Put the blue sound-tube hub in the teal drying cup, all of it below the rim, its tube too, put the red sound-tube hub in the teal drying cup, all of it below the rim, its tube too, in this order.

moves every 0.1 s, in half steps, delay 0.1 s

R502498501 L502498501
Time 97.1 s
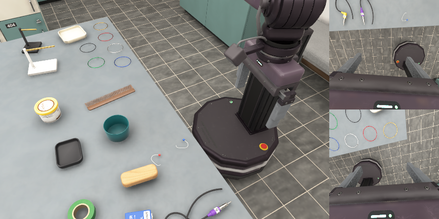C549 R448602517500600500468500595110e513520554 L548597337500600500468500595110e618511363

hold
R503500502 L504498500
L507498500501498503500
L509500496504496505500
L511500493506496506500
L511500493505496508500
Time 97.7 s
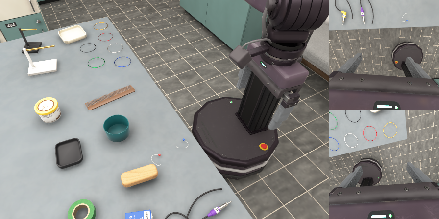C549 R448602517500600500468500595110e513520554 L549597336498600502466497594110e620512362

L512502491507494509500
L514504492508494510500
L513506494509494512500
L513510494509494512500
L510512494511494513500
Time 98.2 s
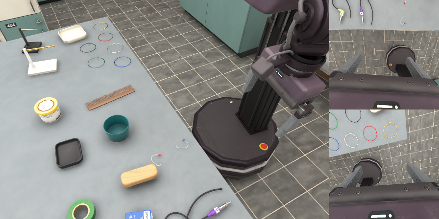C549 R448602517500600500468500595110e513520554 L552599333488599510462486591110e627518360

L505516499514494515500
L501520505516496516500e525550482
L497522510516498516500e521558480
L489524514518500517500e514558480
L481526521518502517500e508558482
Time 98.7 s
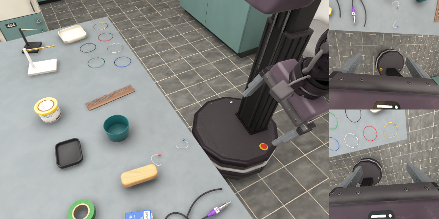C549 R449602516500600500468500595110e513520554 L552605333473593523462467587110e636530356

L474528529518504517500e504562481
L465526535518508517500e492566479
L458524540518510517500e487566478
L454524547516514516500e477562480
L448518553514518515500e467560478
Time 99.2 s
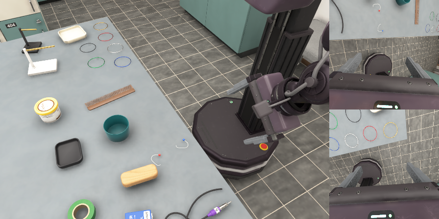C549 R448601516500600500468500595110e513520554 L542612342460582541475447581110e636547352

L445514558512518514500e458554480
L440510562510520515500e452548483
L440506567508524514500e445542483
L440500569505526512500e438534487
L441492568500528512500e433518488
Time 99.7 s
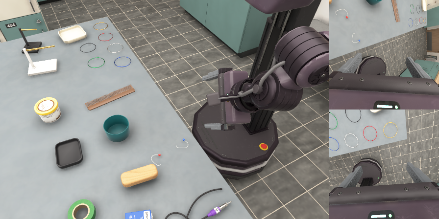C549 R448601516500600500468500595110e513520554 L525616358460571558500437578110e625560347

L444488567497528510500e429508490
L448484564494528510500e430498493
L451482559492528509500e428488497
L457480553489528507500e427476501
L464480546484528507500e431472503
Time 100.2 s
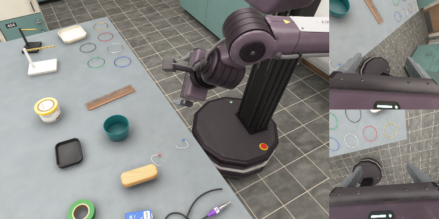C549 R448602517500600500468500595110e513520554 L510613376471571564527442577110e607561345

L472482535480526507500e440466506
L480488523476524505500e446460510
L488492509473524503500e452454511
L497498493469522501500e459448515
L503500479468522499500
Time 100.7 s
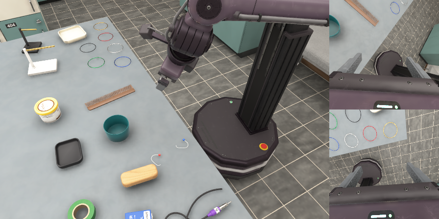C549 R448602517500600500468500595110e513520554 L504610382483583553548461578110e592551347

L509502466468520499500e472456516
R502498501 L515502455467518497500e478450517
L521498449467516497500e483452518
L522496448470514496500e485460517
L521494449473512495500e485464517
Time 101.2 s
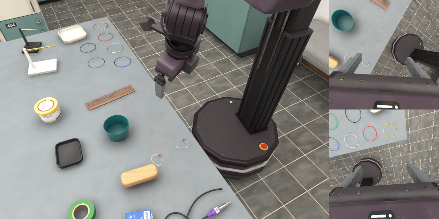C549 R448602517500600500468500595110e513520554 L507610370492596527562484577110e587537351

L520492451475512495500e488466516
L520490454478510494500e491470515
L520488458480506495500e492476514
L518488466484506495500e496480511
L515490474488504497500e492484509
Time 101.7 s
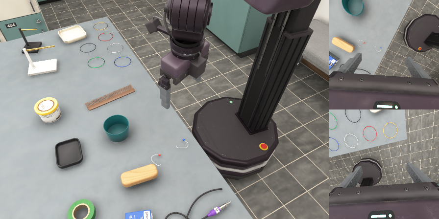C549 R448602517500600500468500595110e513520554 L511608357498600506568497573110e587529354

L512492479490502497500
L509494489494502499500
L505496496
L503498499
hold
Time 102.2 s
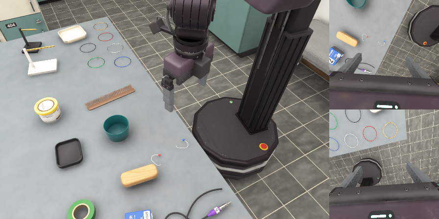C549 R448602517500600500468500595110e513520554 L513606353500600500570500571110e587527355

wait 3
L505498503
hold
hold
L502498501
hold
L502502501500500500460
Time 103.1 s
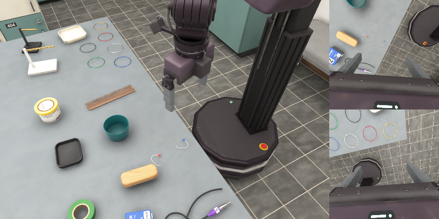C549 R448602517500600500468500595110e513520554 L514606353500600500570500572110e588527355

L502524501500500500460
L503550502500500500460
L503578502
L502594501500500500460e478532494
L502600501500500500460e476542493
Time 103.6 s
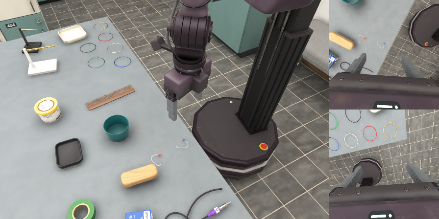C549 R448602517500600500468500595110e513520554 L513617353500600500570500572088e586531354

L502596501499500502460e478554489
L504576500499500502460e485550491
L504550500499500502473e487538495
L502526501e489522498
hold
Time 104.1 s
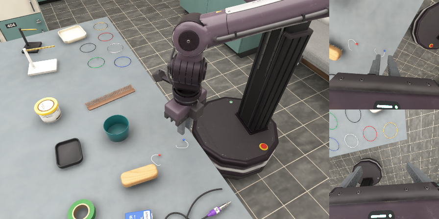C549 R448602517500600500468500595110e513520554 L514640353500600500570500572017e583543351

hold
hold
hold
L503514502
L503530502
L502542501500498500500e484536500
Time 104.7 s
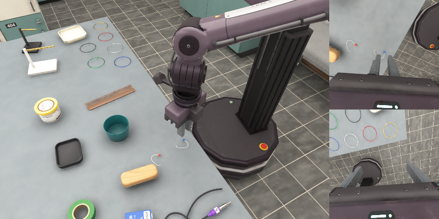C549 R448602517500600500468500595110e513520554 L514643353500600500570500572018e583544351

L502546501e487536499
L503536499
L502522501
hold
hold
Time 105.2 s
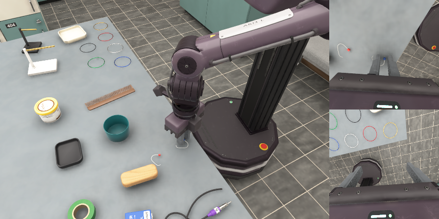C549 R448602517500600500468500595110e513520554 L514654353500600500569500572018e581550351

L502498501
L502500501500500500495
hold
hold
hold
L502496501500500500497
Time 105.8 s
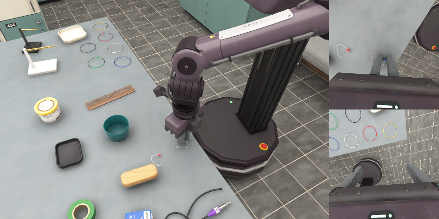C549 R448602517500600500468500595110e513520554 L514654353500600500569500572014e581551351

hold
L502498501500500500497
hold
hold
hold
L502498501500500500497
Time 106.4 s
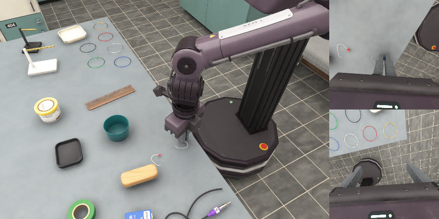C549 R448602517500600500468500595110e513520554 L513653353500600500569500572005e580551351

hold
hold
L502484501499498502505
L501466503499494502500
L495442504501490503500
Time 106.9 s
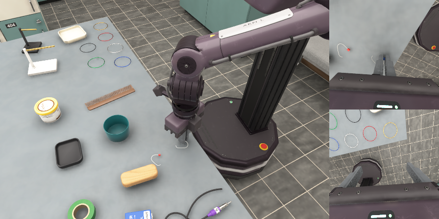C549 R448602517500600500468500595110e513520554 L514653353500600500569500572005e581550351

L484428504501486503500
L455442508500480504500
L426466514500478504500e436488529
L411488517498478503500e417494542
L408498518497480505500
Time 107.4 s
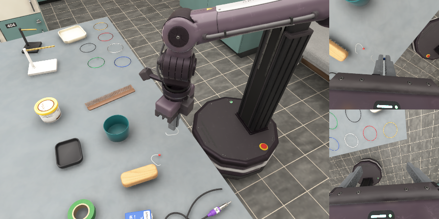C549 R449601517500600500468500595110e513520554 L504638355496600500557502582005e577546353

L410502519499480506500
L413502518499480506500
L413500518499482506500
L415500517499482506500
L436502513499486506500
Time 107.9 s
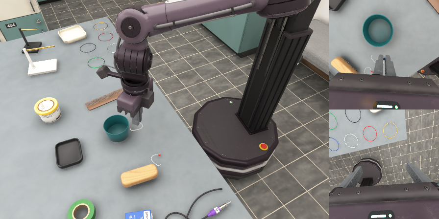C549 R448602517500600500468500595110e513520554 L477639360493600497540505592005e555549368

L458500508498490503500
L482498503
hold
hold
hold
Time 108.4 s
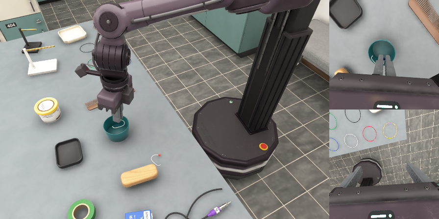C549 R448602517500600500468500595110e513520554 L466639362491599496532507595005e545553379

hold
hold
L507500500
hold
hold
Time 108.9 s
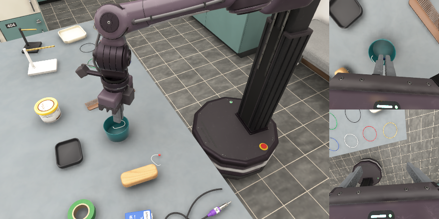C549 R448602517500600500468500595110e513520554 L466639362491599496532507595005e545553379

L507498500
hold
hold
L504516500
L503534499
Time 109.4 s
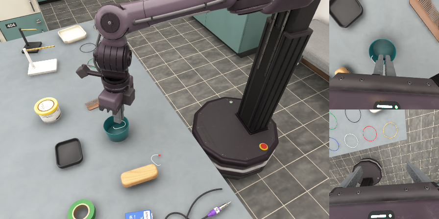C549 R448602517500600500468500595110e513520554 L467639361491599496532507595005e546553379

L500546500
L499548497
L500540500
L504524500499500502510
L506510501499500502506
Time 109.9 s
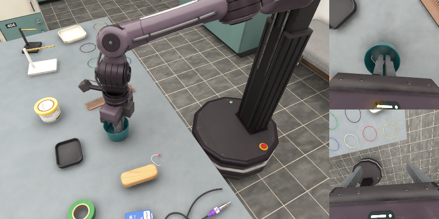C549 R448602517500600500468500595110e513520554 L465651361491600496532507595005e542561384

hold
hold
hold
hold
hold
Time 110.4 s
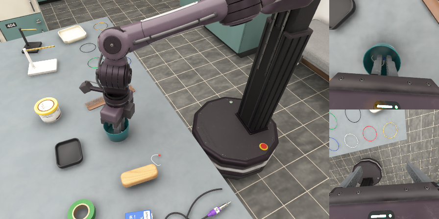C549 R448602517500600500468500595110e513520554 L465652361490599496532507594011e542562384

hold
hold
hold
L509498501
hold
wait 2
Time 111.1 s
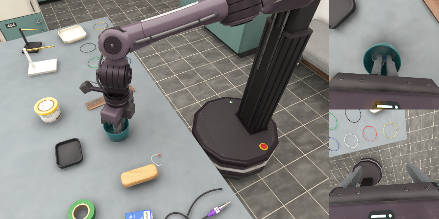C549 R448602517500600500468500595110e513520554 L465652361490599495532507595011e543562383

L510482503
L512464503
L516442500
L525432496501498498500e515452479
L548452475502490497500e527464467
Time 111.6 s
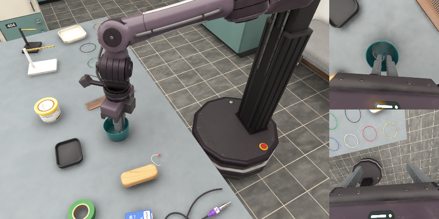C549 R448602517500600500468500595110e513520554 L466647361490599495532507594011e545557379

L570482456504482493506
L578502446507480492500
L577508445506480494500
L576510447504480493500
L572508452504480493500
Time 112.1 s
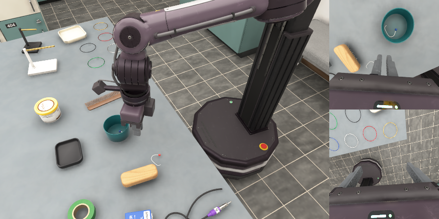C549 R448602517500600500468500595110e513520554 L483640349496600498517503598016e558551365

L558506465503484495500
L540504475502490497500
L522502487
hold
hold
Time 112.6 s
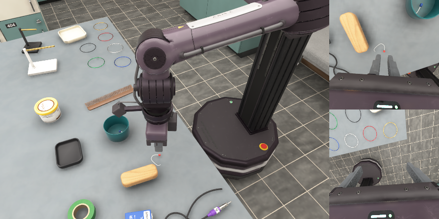C549 R448601517500600500468500595110e513520554 L496641340500600500505500600017e566552358

hold
hold
hold
L501498503
L498498503
hold
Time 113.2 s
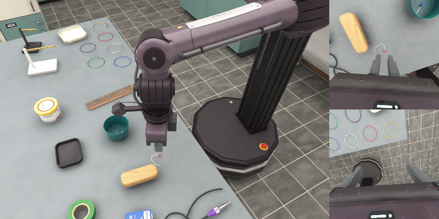C549 R448602517500600500468500595110e513520554 L496641340500600500505500600017e566552358

hold
hold
L504514500
L503530502
L503542502
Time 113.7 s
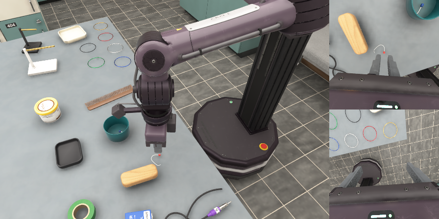C549 R448602517500600500468500595110e513520554 L496644340500600500505500600017e565553359

L502546501
L502538501e481516512
L502522501
L503508502
hold
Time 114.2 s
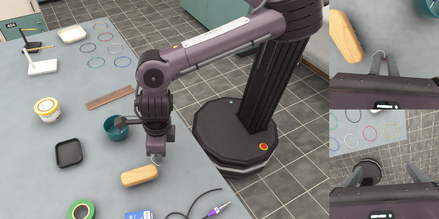C549 R448602517500600500468500595110e513520554 L495654340500600500505500600017e563557360

hold
L502496501500500500495
hold
hold
hold
hold
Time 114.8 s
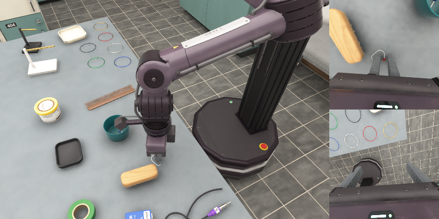C549 R448602517500600500468500595110e513520554 L495654340500600500505500600017e563557360

L503498502500500500497
hold
L503500502500500500497
hold
hold
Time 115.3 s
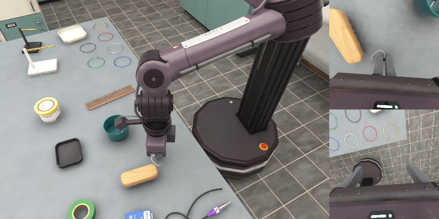C549 R448602517500600500468500595110e513520554 L495654340500600500505500600005e563557360

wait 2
L503482502499500502505
L502462501
L494440506499500502500
L482428515498500503500
L460442532497500505500
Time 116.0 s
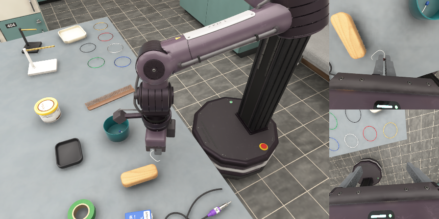C549 R448602517500600500468500595110e513520554 L495648340499600500505500600005e565554359

L436470548497500505500
L423490555497500505500
L421500558499500506500
L424504557499500506500
L429504553497500505500
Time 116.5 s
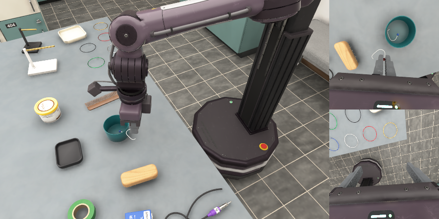C549 R448602517500600500468500595110e513520554 L477638353494600498505503600005e553552370

L445500542497500505500
L464498530e460518567
L486500515e478510541
Le490508520
L507496500501500503500e495510509
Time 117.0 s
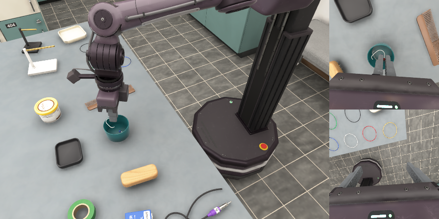C549 R448602517500600500468500595110e514521554 L462639363491600496505505600005e541557387

hold
L512502500
hold
hold
hold
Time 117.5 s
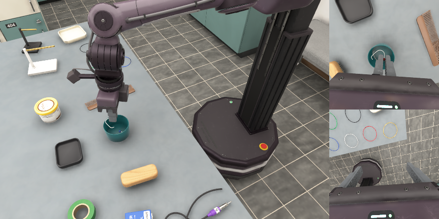C549 R448602517500600500468500595110e513520554 L462639363490599496505504600005e541557387

hold
L511498502
L512500503
L512500503
hold
hold
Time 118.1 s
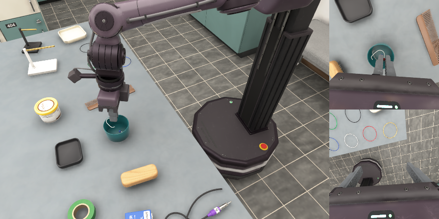C549 R448602517500600500468500595110e513520554 L463639363490599496505504600005e542556385

L509502501
L507516500
L504532500
L503544499
L504550498
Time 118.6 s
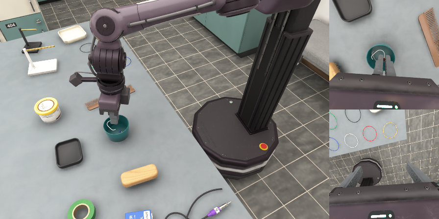C549 R448602517500600500468500595110e513520554 L463642363490599496505504600005e541559386

L503540499
L504524500499500502510
L508508502499500502506
hold
L509498501500500500500
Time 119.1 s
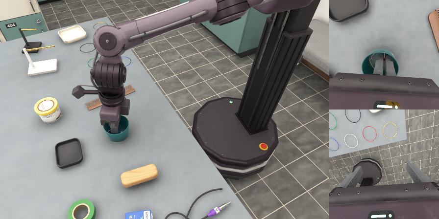C549 R448602517500600500468500595110e513520554 L462652362490599496505504600005e539567393

L508498502
hold
hold
hold
hold
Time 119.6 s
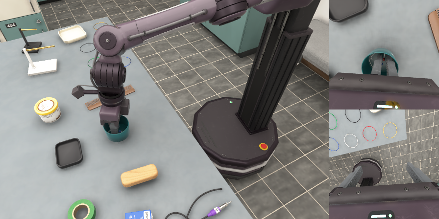C549 R448602517500600500468500595110e513520554 L462652362490599496505504600011e538567394

hold
L512482503
L514462504
L519440504
L528424507500500500540
L545424515501500498540
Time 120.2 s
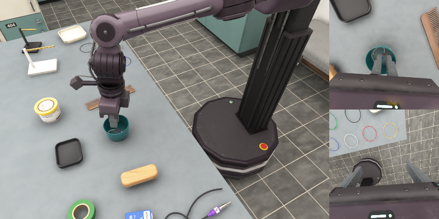C549 R448602517500600500468500595110e513520554 L463643363490599496505505600011e540561388

L557432522501500498540e551452430
L562438525500500500540e554444441
L565442527500500500540e555438454
L557454525501500498540e541450473
L543468518502500497530e525466489
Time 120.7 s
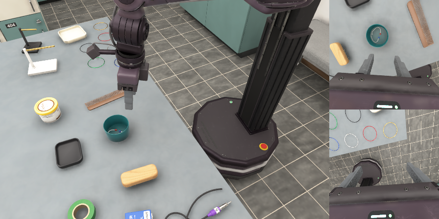C549 R448602517500600500468500595110e513520554 L476626368489599495505506600050e557544367

L524486510e509478501
L510496503
hold
hold
hold
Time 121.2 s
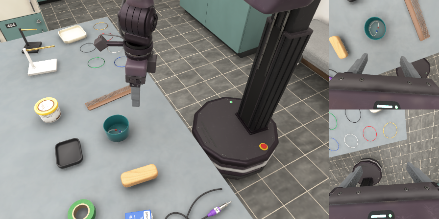C549 R448602517500600500468500595110e513520554 L482621370491599496505505600080e561539365

hold
hold
hold
L500500500
L498500499
L500500500
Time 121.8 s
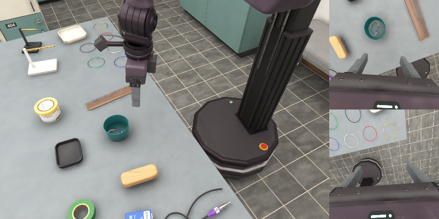C549 R448602517500600500468500595110e513520554 L482621370491599496505505600080e561539365

hold
hold
hold
hold
hold
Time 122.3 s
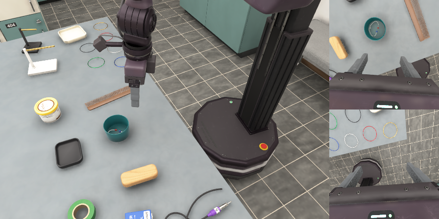C549 R448602517500600500468500595110e513520554 L481622370491599496505505600080e561539365

hold
hold
hold
hold
hold
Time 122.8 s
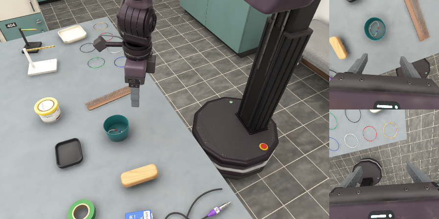C549 R448602517500600500468500595110e513520554 L481622370491599496505505600080e561539365

done
